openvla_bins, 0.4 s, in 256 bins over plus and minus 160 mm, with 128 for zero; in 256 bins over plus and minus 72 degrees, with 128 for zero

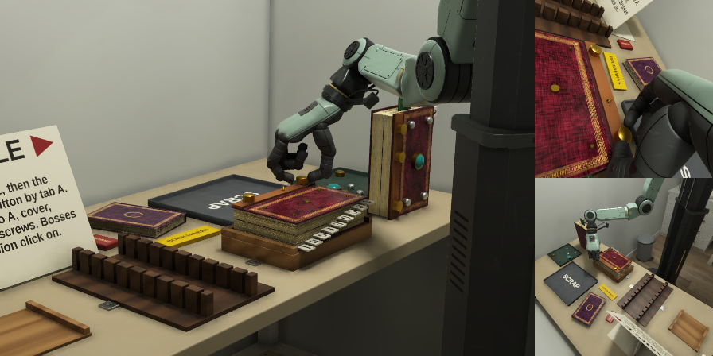R 64 9 1706, -1 96 27, -99 2 -13, 12, tips 22 34 129, 23 78 130, 8 52 89, -13 48 79. Base. Camera 535, 1 -97 -26

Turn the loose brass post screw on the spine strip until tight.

127 128 127 129 69 112 25 128 128 128 128 128 128 128 128 128 128 128 128 128 128 128
